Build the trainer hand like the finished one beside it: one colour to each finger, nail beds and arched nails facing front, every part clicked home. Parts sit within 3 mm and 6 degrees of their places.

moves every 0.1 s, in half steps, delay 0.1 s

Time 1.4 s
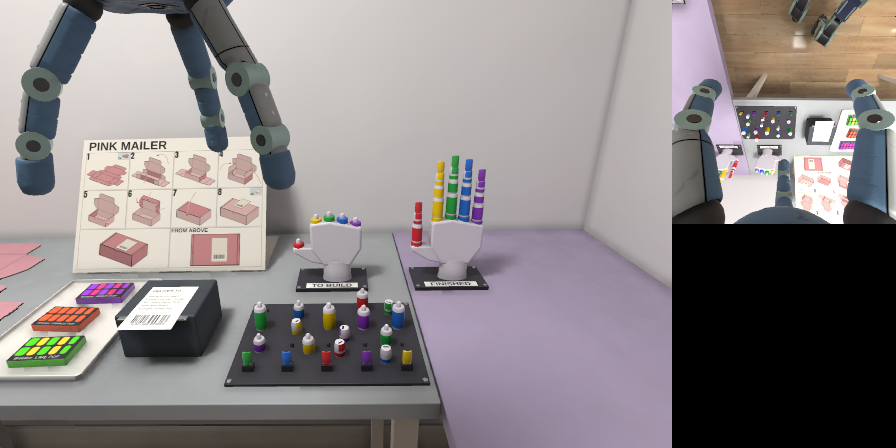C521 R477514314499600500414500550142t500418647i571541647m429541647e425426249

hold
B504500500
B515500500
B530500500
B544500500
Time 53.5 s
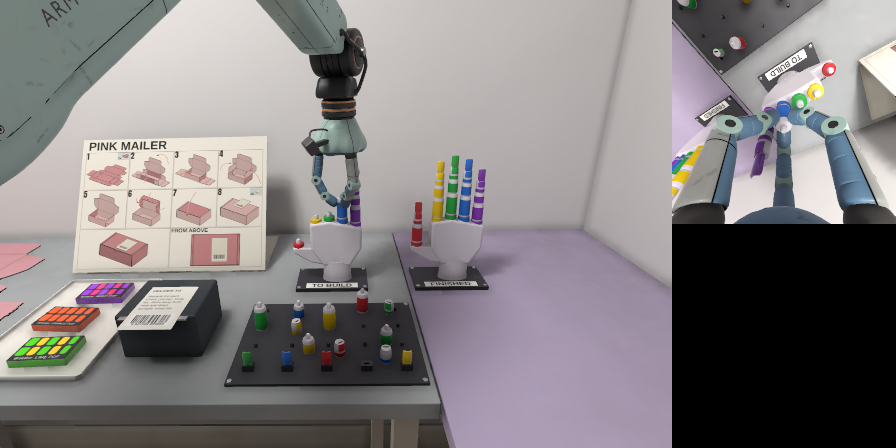C521 R503557425500600501452499588012t500487645i511506645m486508645e473466349

hold
hold
R500518500
R500508500
R500502500
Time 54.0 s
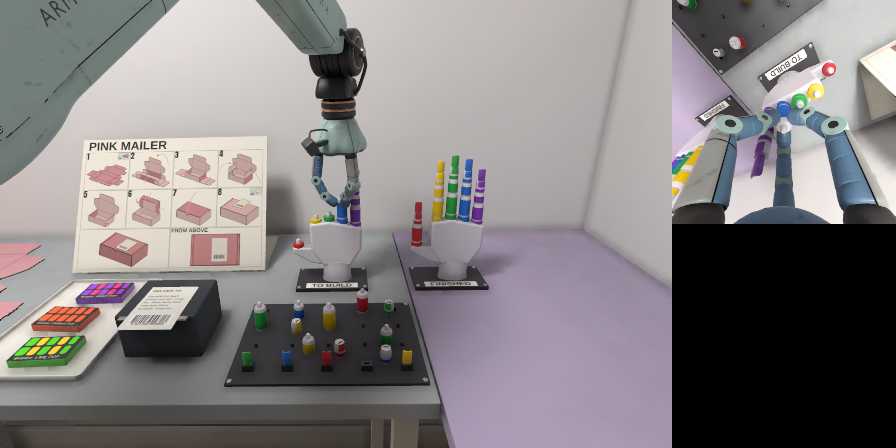C521 R503557425500600501452499588012t500487645i511506645m486508645e473465349

R500498500
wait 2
Rt500511495i485492491m514492492
Rt500500499i499500500m501500500
Rt500498500i502501500m498501500
Rt500496500i503502500m497502500
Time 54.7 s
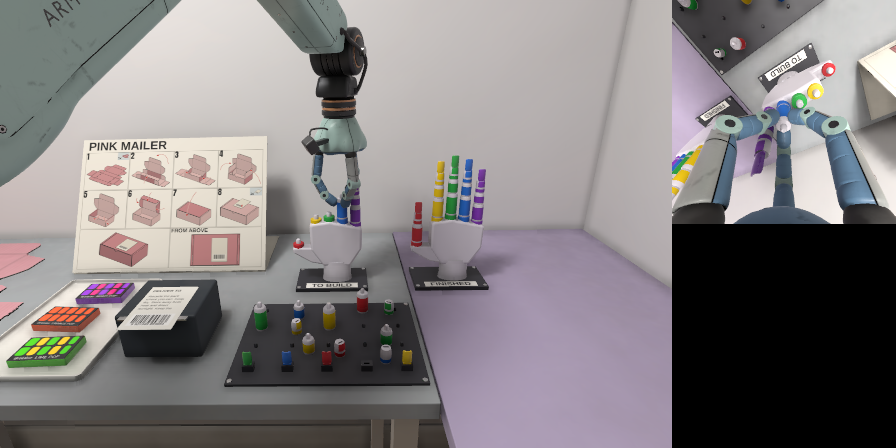C521 R503557425500600500452500588016t500484645i513507646m484509646e473465349

R500500500t500497500i503502500
Ri502501500m498501500
Rt500498500i504502500m499500500
Rt500498501i503502500m499501501
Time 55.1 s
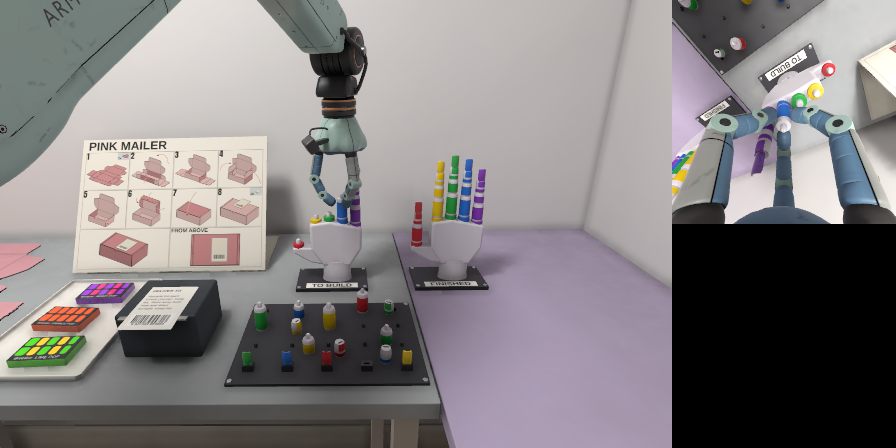C521 R503557425500600500452500588022t500481645i516509646m482510646e473465349

R500494500t500497501i503502500
R500482500
R500472500
R500466500
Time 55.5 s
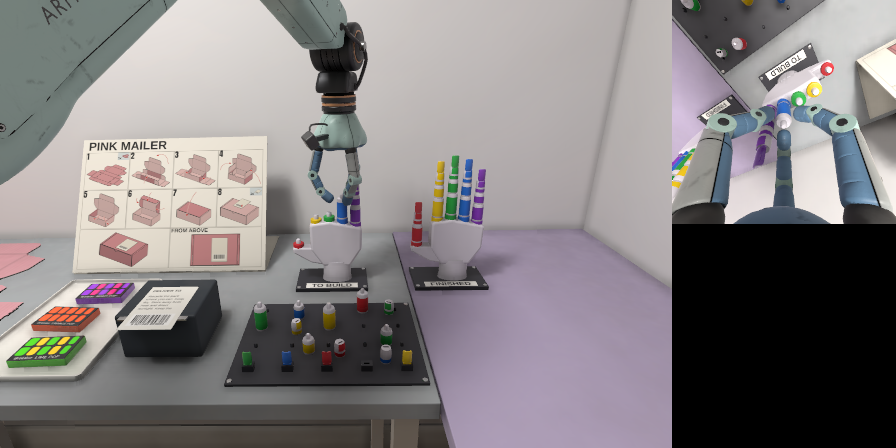C521 R503554425500600500452500588027t500479646i519511646m481511647e473464348

R500454500
R498440499
R489452481
R473490453
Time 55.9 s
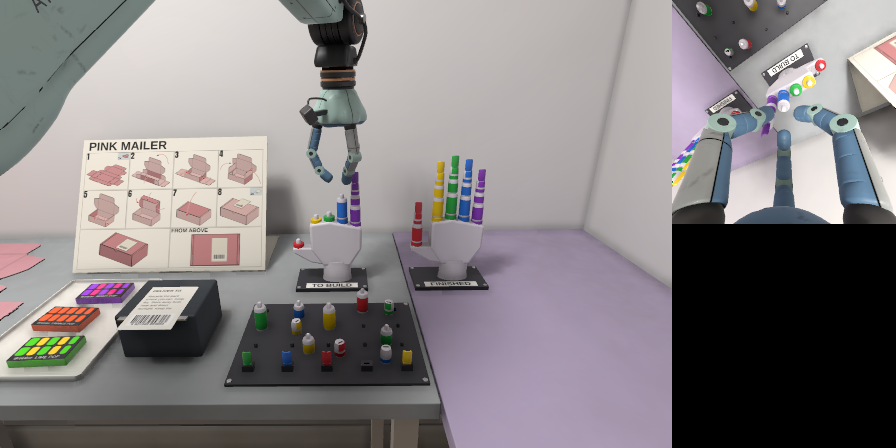C521 R503543424500600500452500588027t500479646i519511646m481511647e471460345

R462532432
R459562429
R459578432
R462582435
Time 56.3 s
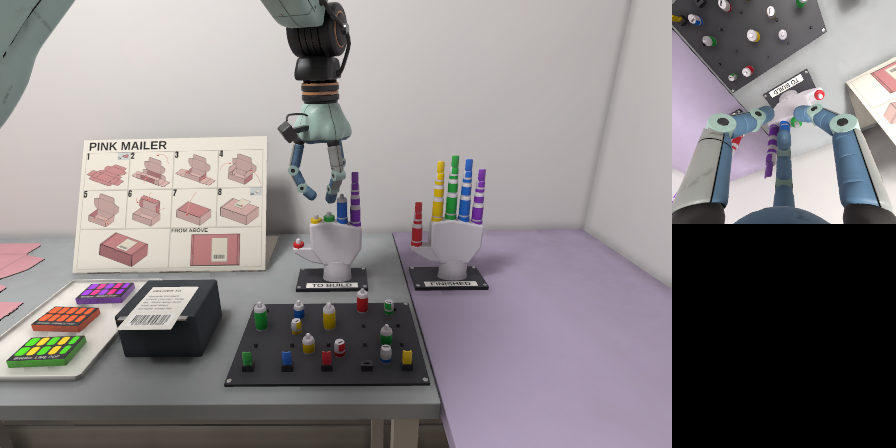C521 R494554409500600500452500588027t500479646i519511646m481511647e467451337

R464582433
R462584435
R466584443
R475586455
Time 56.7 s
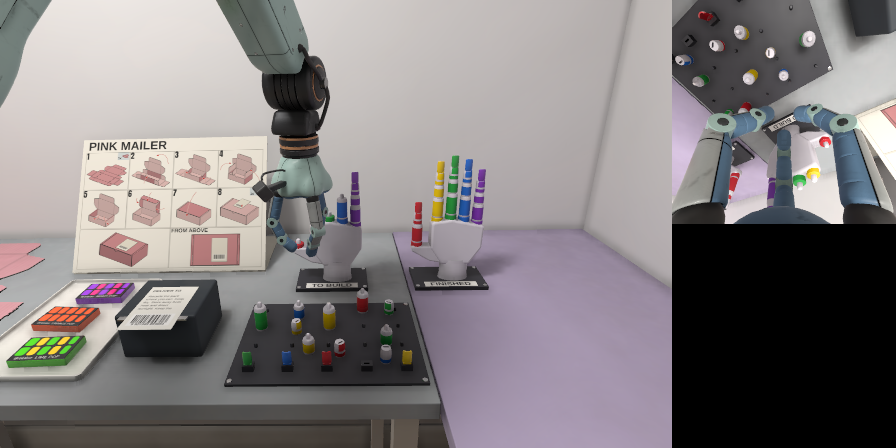C521 R486572396500600500452500588027t500479646i519511646m481511647e466449336

R484576472
R493558487
R498534496
R500514500
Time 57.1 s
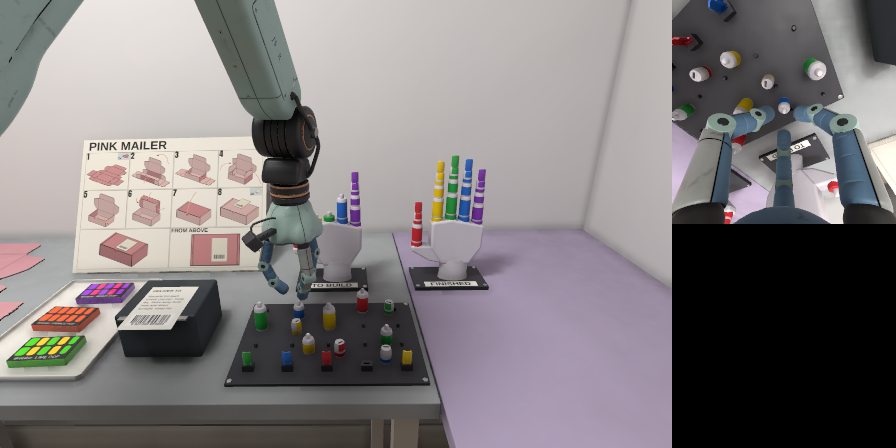C521 R484585392500600500452500588027t500479646i519511646m481511647e467454341

hold
R500500500
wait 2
R500514500
R500528500
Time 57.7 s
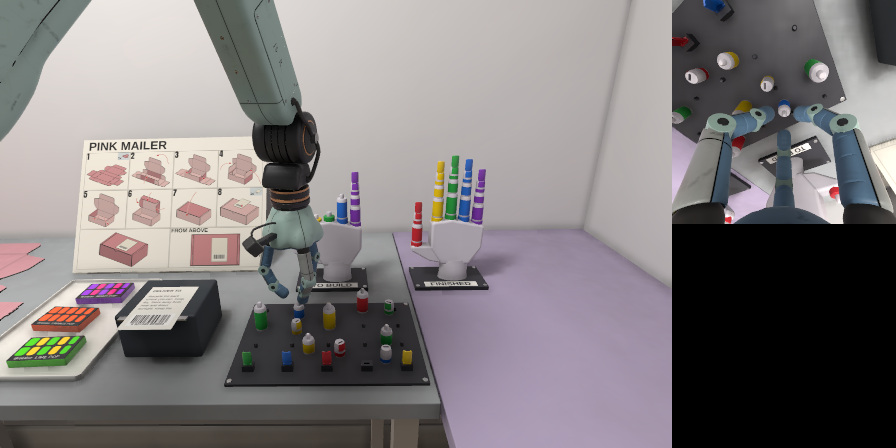C521 R484586392500600500452500588027t500479646i519511646m481511647e468455342

R502532501
R502528501
R500520500
R500510500
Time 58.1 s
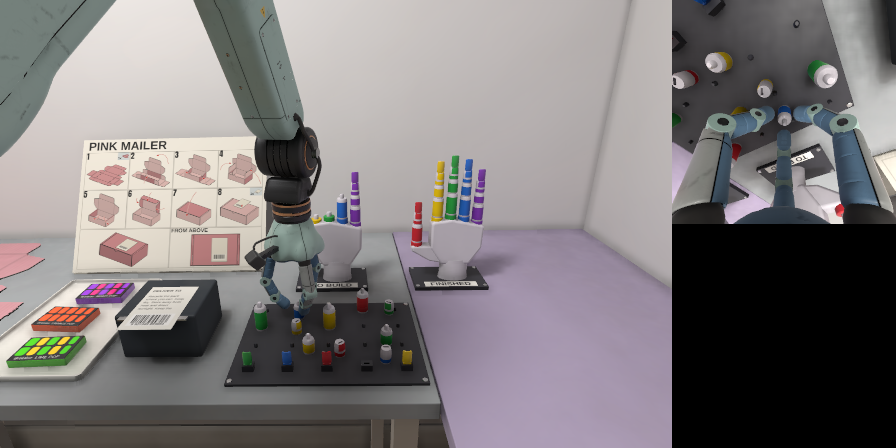C521 R484592392500600500452500588027t500479646i519511646m481511647e469458345

R500504500
hold
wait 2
Rt500505500i496498500m505497500
hold
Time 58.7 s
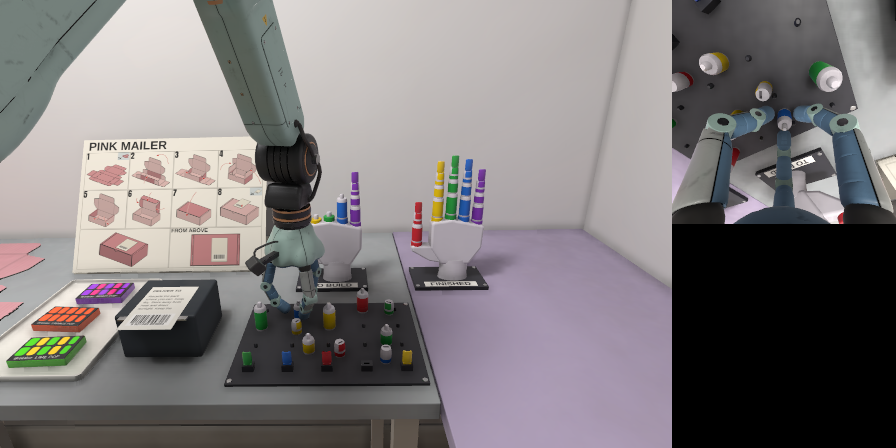C521 R484593392500600500452500588027t500479646i519511646m481511647e469459345

Rt500505500
Rt500505500i496498500m505497500
Rt500505500i496498500m505497500
Rt500505500i496498500m505497500
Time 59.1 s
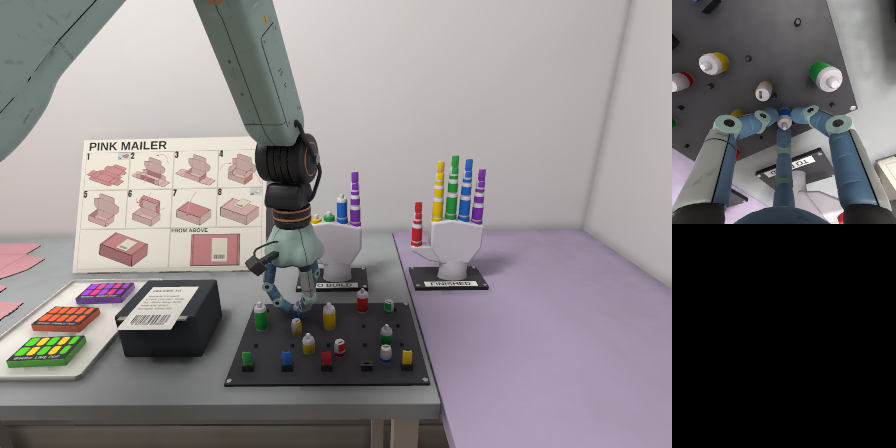C521 R484593392500600500452500588015t500485647i515508647m487508647e469459345

Rt500502499i498498499m503498498
Rt500505497i493496496m507496495
Rt500508495i489494493m511493492
hold
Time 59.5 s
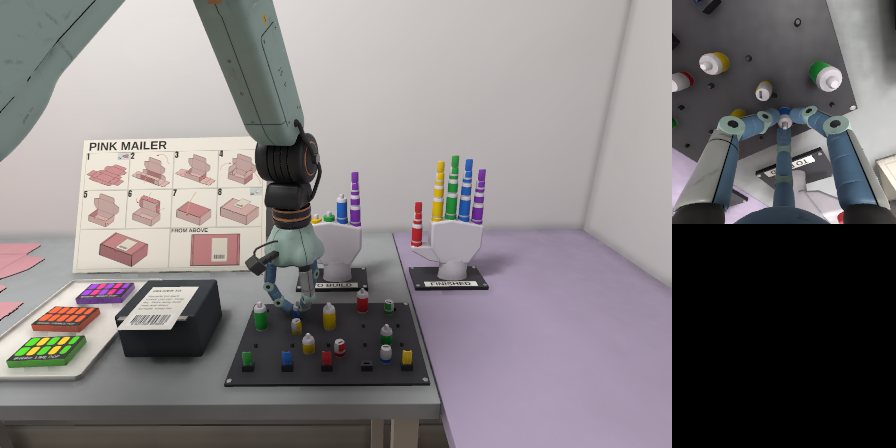C521 R484593392500600500452500588013t500486647i514508647m488507647e469459345

R500492500m511494494
R500478500
R500458500
R502438501m510494495
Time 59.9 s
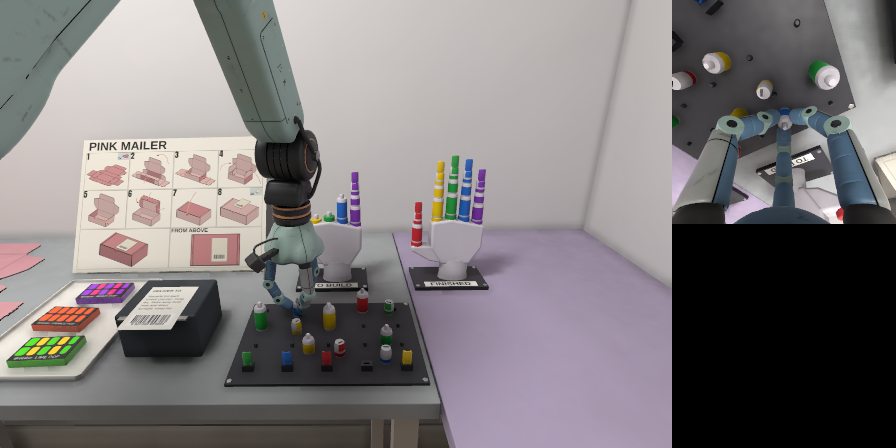C521 R484590392500600500452500588012t500486646i513508646m488507646e468456342

R509422515
R518412532
R528412548
R534414557
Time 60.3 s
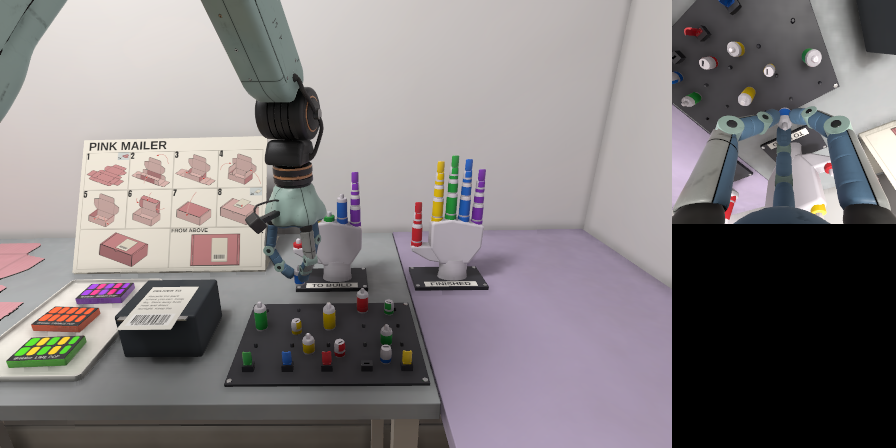C521 R487573396500600500452500588012t500487646i513508646m488507646e466450337

R537418562
R536420564
R536420564
R536420564
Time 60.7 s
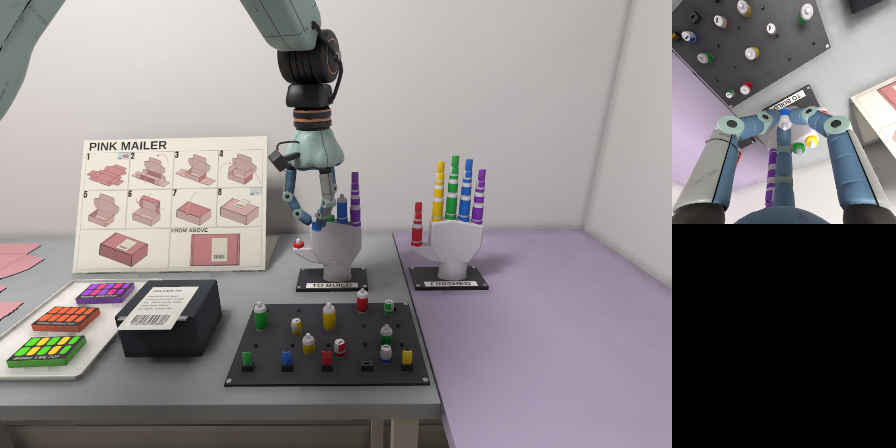C521 R495555410500600500452500588012t500487646i513508646m488507646e468452339

R537434562
R537454562
R530484549
R514518524
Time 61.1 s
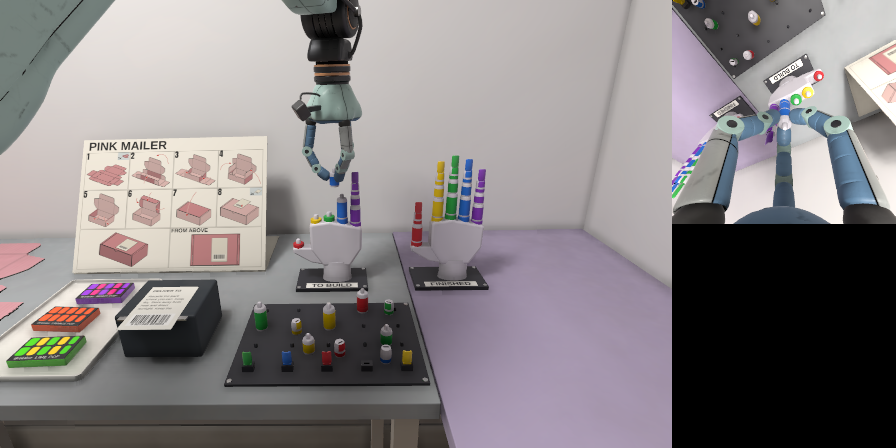C521 R503542423500600500452500588012t500487646i513508646m488507646e472460346

R504526508
R500516500
R500504500
hold
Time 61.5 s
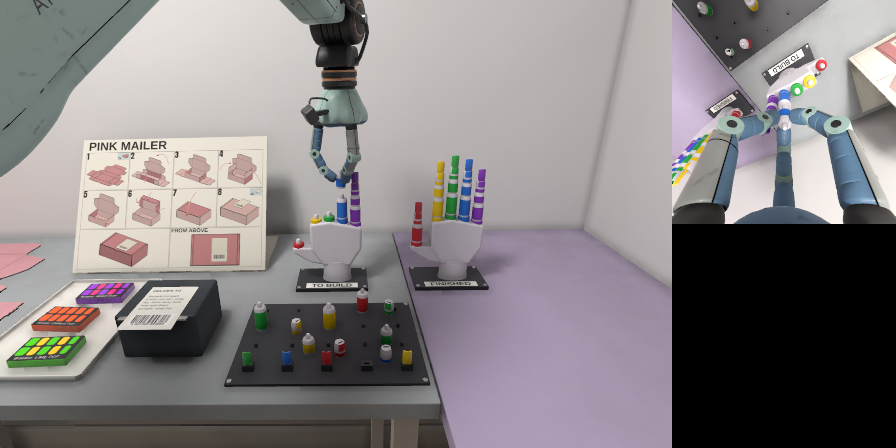C521 R504546425500600500452500588012t500487646i513508646m488507646e472462347

hold
hold
R502508501t500513493i484490490m517491489
R503516502t500519489i476486484m525486483
R502518501t500520488i476486483m525486482
